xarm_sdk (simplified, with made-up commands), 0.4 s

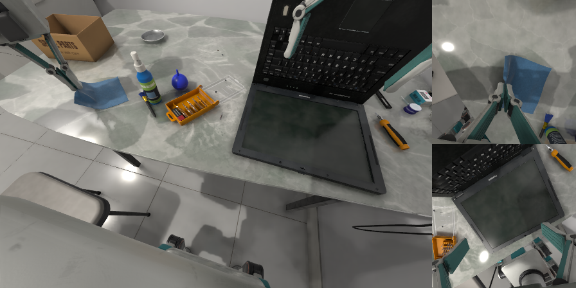R 600 -110 175, 0 -1 -100, -34 -94 0, 144. L 555 499 58, 0 0 -100, 77 -64 0, 2. Camera 326 18 322, 48 14 -87, 27 -96 0
right.set_servo_cartesian([600.0, -110.1, 174.6, 179.8, -0.3, -20.0])
right.set_gripper_position(849)
left.set_servo_cartesian([554.6, 498.7, 58.2, 179.8, 0.2, 49.9])
left.set_gripper_position(11)

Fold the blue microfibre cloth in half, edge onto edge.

right.set_servo_cartesian([600.2, -110.1, 174.1, 179.8, -0.3, -20.0])
right.set_gripper_position(850)
left.set_servo_cartesian([589.8, 461.7, 63.2, 180.2, 0.0, 47.7])
left.set_gripper_position(0)
